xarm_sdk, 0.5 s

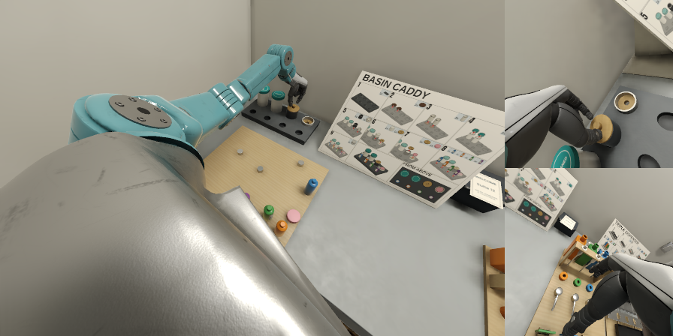R 461 -371 201, 1 0 -100, 100 0 1, 96, tips 15 -12 123, 21 106 124, 4 106 125. L 627 496 96, 0 0 -100, -100 1 0, 13, tips 15 -27 125, 15 -67 126, 6 -43 74. Base. Camera 106 59 538, 32 47 -82, 83 -56 0
right.set_servo_cartesian([461.2, -370.7, 201.3, 179.5, 0.2, 90.1])
right.set_gripper_position(850)
right.move_thumb(15.0, -12.0, 123.1)
right.move_index(21.2, 105.6, 124.3)
right.move_middle(4.0, 106.3, 125.3)
left.set_servo_cartesian([627.2, 495.9, 96.2, 180.0, 0.0, -90.7])
left.set_gripper_position(114)
left.move_thumb(15.3, -27.4, 124.7)
left.move_index(15.4, -66.9, 125.7)
left.move_middle(6.5, -43.5, 73.6)
base.move(0.0, 0.0, 0.0)

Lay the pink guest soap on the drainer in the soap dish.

right.set_servo_cartesian([461.1, -370.7, 201.7, 179.5, 0.2, 90.1])
left.set_servo_cartesian([587.3, 442.3, 133.6, 180.3, 0.1, -105.2])
left.set_gripper_position(307)
left.move_thumb(15.2, -12.6, 124.7)
left.move_index(15.4, -81.4, 125.7)
left.move_middle(6.4, -43.6, 74.0)
